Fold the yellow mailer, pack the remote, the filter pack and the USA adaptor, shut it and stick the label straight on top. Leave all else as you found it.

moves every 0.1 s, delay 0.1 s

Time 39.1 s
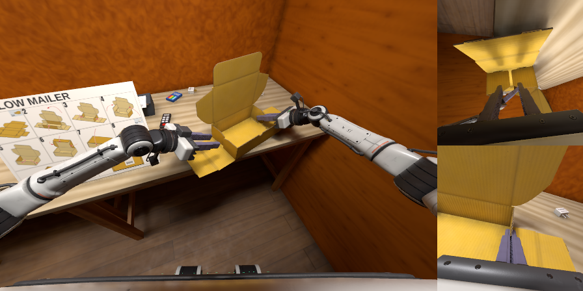C549 R550615399442551564574500567002e607566284 L495601343566555552441495581040e389574267 E499549

L466498467515517515500
L470503469515517515500
L473508472515517515500
L477514474515517514500
L481518478515517514500
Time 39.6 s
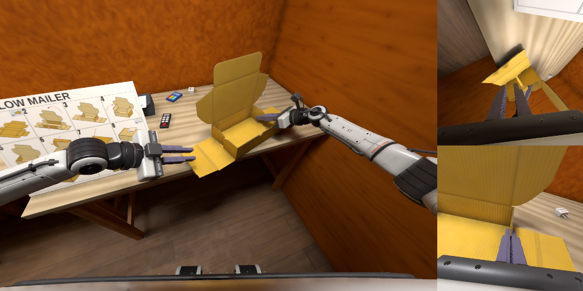C549 R551615399442551564574500568002e607566284 L478601326565559548474458587009e373559250 E499549

L487518483515517515500
R500506499498500500500 L491518487515517515500
R501505499496500503500 L495517491515517515500
R502505500493500506500 L497515495515516515500
R502504501491500510500 L500513498515516514500
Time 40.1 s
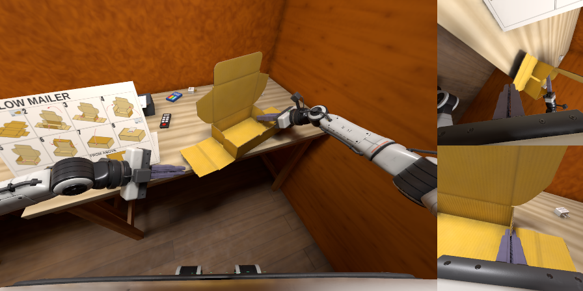C549 R551615399441551563574502567002e607566285 L471611317562564545515433573004e369554243 E499549

R503503501488500513500 L502513500515516514500
R503505501488499515500 L504512503514515513500
R502506500488500515500 L507509505512513511500
R501507499490500512500 L515505512509508505500
R501508499493499509500 L525502520506502498500
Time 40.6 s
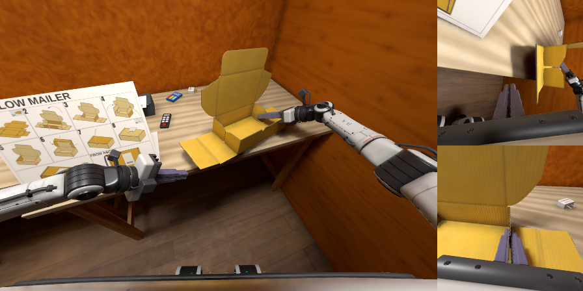C549 R552613400432548555571527565007e599566290 L473617317559566546550425544004e371557247 E499549

R500508498495499506500 L530501523505500494500
L530500524504500493500
L528499523504500494500
L527500522504499494500
L524500519504499495500
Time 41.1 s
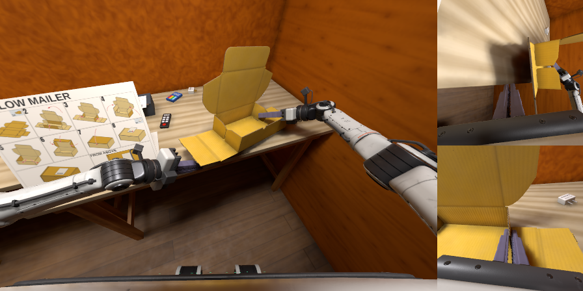C549 R553613401429547553569534564008e595565293 L487617329565557550545418535004e379568257 E499549

R499509497498499502500 L521498517503500496500
R498510496502499497500 L515494513501500499500
R498510496506499491500 L510492509498500503500
R497509495509499488500 L507490506496499505500e507489519
R497508495510500486500 L506490504495500507500e508487521
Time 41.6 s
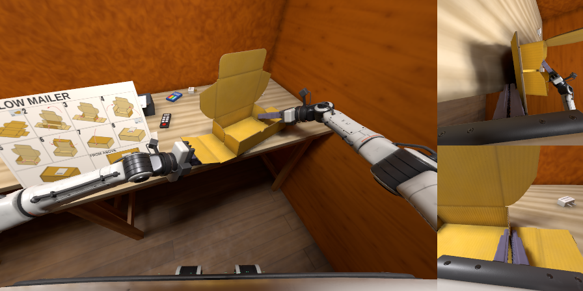C549 R552614400432548555571524566007e599567289 L497615336567553552542415532003e387573264 E499549

R497510495509500485500 L504491503493500509500e511486523
R497509496507500487500 L503493502492500510500
R499506497504500492500 L502494501495500506500
R500506498
R500506499500501497500
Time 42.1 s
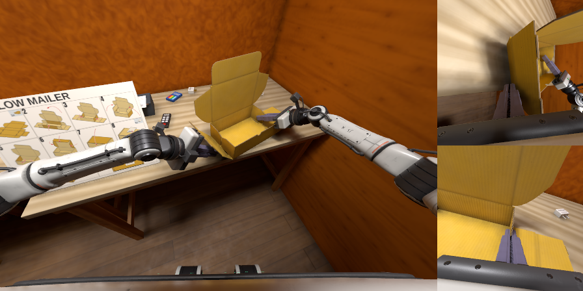C549 R550615399442551564573498568003e607566284 L499610338558567546553426541003e391567274 E499549

hold
hold
R501505500499500496500 L497501503500502500533
R501505500497500496500 L494501507500504500500
R501505500498500496500 L497498510
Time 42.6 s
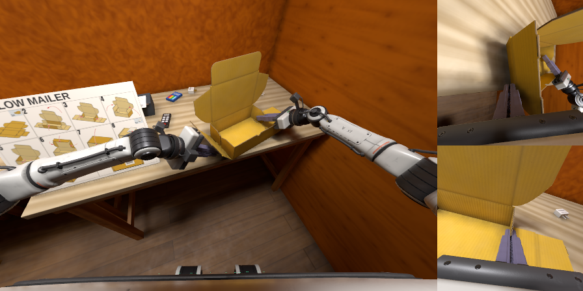C549 R550615399443552564573497568003e608566284 L498610338559567545553426541003e391566274 E499549

L504494509
L510487507
L510483508
L511479508
L513478509
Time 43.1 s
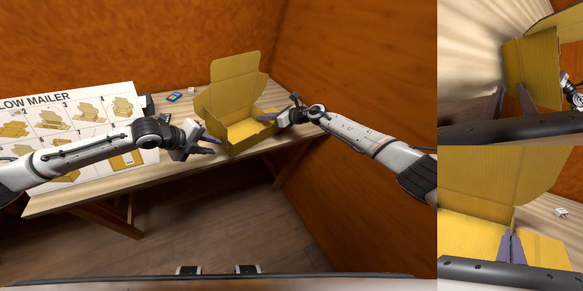C549 R551615399444553563574498568003e607565285 L500606342560567543554426540035e394564278 E499549

L514484510
L514493510
L512501509
L510507508500500501500
L507510506497500505500
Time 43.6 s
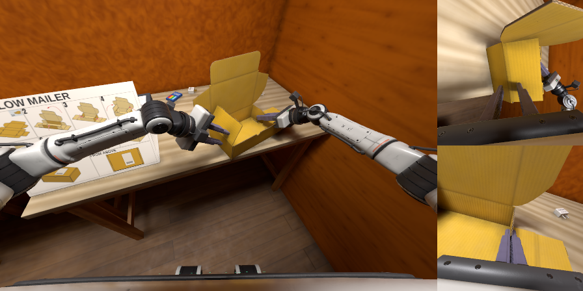C549 R551615399444553563574497568003e607565285 L507599347560567543554426540035e400562284 E499549

L504511505493500510500
L502512504490500514500
L501514503488499517500
L500515502488499518500
L499515501488499517500
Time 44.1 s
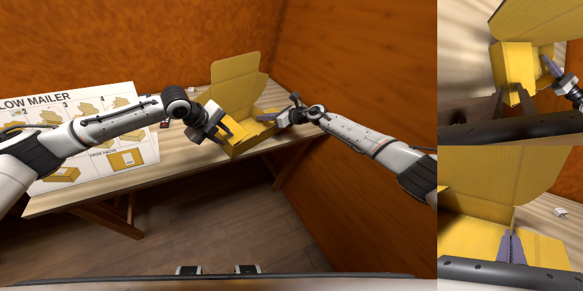C549 R551615399444553564574497567003e607565285 L510603349546582533567443548036e412556293 E499549

L499514501488500516500
L499513500488500516500
L498513500488500517500
L499512500489500517504
L500515500489500516500
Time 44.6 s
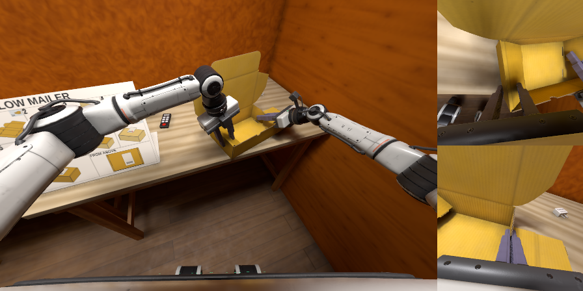C549 R551615399444553564574497567003e607565285 L510608350520597514579476557037e434548301 E499549

L500519500489499515500
L499522500493499510500
L497523499497500504493
L495516498
L494505497500500501476
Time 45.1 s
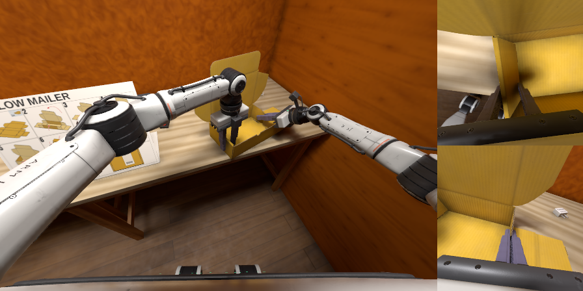C549 R551615399444553564574497567003e607564285 L511616350500600500581500559041e454547300 E499549

L493499496
L493497496500500500470
L495496497
L497496498
hold
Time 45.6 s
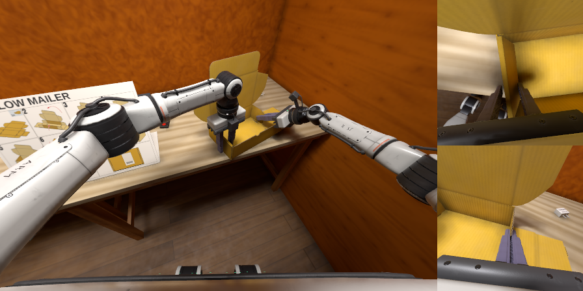C549 R550615398443554563573498568003e607565285 L509616348501600501581499558031e450548301 E499549

L498500499499499501490
L498501499499499501490
L499503499498499501490
L499508500498499502490
L499511500498499502490
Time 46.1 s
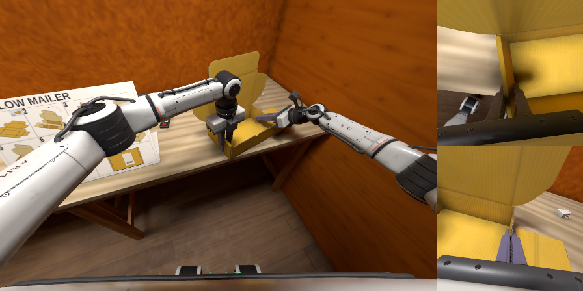C549 R550615398443554562573498568003e607565285 L508616348501600501581498558020e448548301 E499549

L499516499498499501490
L499518499
hold
hold
L500509501499499501500e503499500
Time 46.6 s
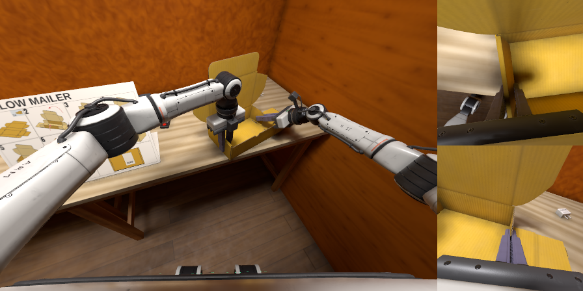C549 R550615399443554562573498568003e607565286 L508616349501600501581499558020e449548301 E499549

L501501502499500501518
L503501503497499504500
L503502502495499507520
L501505500493499509500
L498506498494499508500
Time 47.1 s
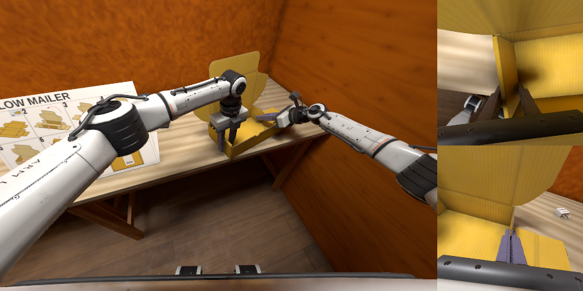C549 R550615399444554563573498568003e607564285 L509617349495600496581507558040e456547300 E499549

L498505498497499505500
hold
L499501500
L499500500500500500467
hold
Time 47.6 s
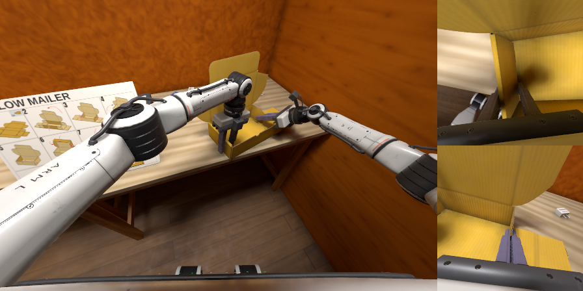C549 R550615399444554563573498568003e607564285 L508618348489599492580514558040e466546298 E499549

hold
hold
hold
hold
hold
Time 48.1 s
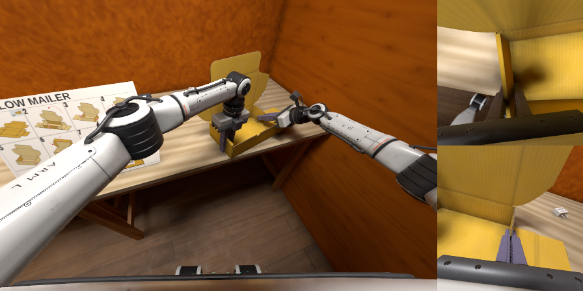C549 R552615399444554563574497567003e607564285 L508618348490599493581512558017e464546298 E499549

hold
hold
L500502500499499501500
L500502500501499499500
L500502499501499498500
